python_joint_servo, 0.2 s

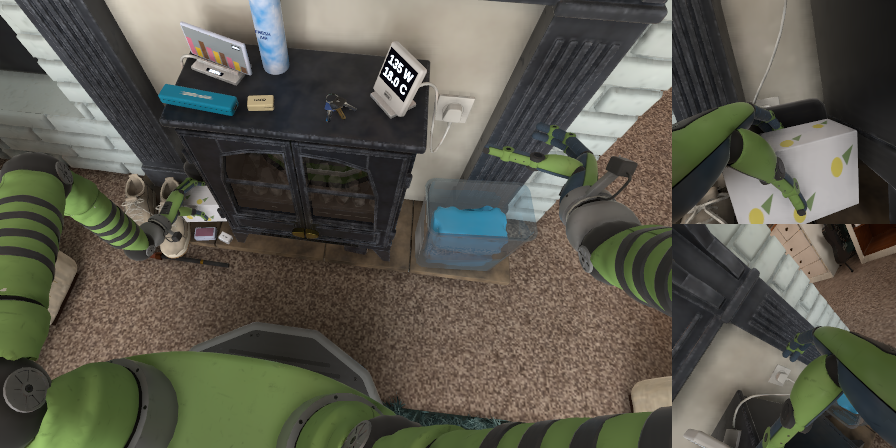R joints 30 1 -7 136 -60 -36 111, 563 -401 756, 69 67 -29, 60 -75 -29, 118, tips 15 -28 141, 23 110 144, 6 110 144. L joints 28 86 -15 85 -39 -72 21, 662 346 204, 54 -35 -77, -84 -14 -52, 81, tips 15 7 145, 23 -92 143, 6 -86 144. Torso joints 134. Camera 122 -171 1260, 44 8 -89, 14 -99 -1
right.servo_j([0.521, 0.024, -0.121, 2.372, -1.039, -0.628, 1.946])
right.gripper.move(0.118)
right.move_thumb(0.015, -0.028, 0.141)
right.move_index(0.023, 0.110, 0.144)
right.move_middle(0.006, 0.110, 0.144)
left.servo_j([0.491, 1.495, -0.269, 1.485, -0.688, -1.262, 0.359])
left.gripper.move(0.081)
left.move_thumb(0.015, 0.007, 0.145)
left.move_index(0.023, -0.092, 0.143)
left.move_middle(0.006, -0.086, 0.144)
torso.move(0.134)

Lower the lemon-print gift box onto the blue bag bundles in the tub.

left.servo_j([0.458, 1.345, -0.271, 1.666, -0.692, -1.276, 0.342])
left.gripper.move(0.066)
left.move_thumb(0.015, -0.003, 0.147)
left.move_index(0.023, -0.087, 0.144)
left.move_middle(0.006, -0.080, 0.143)
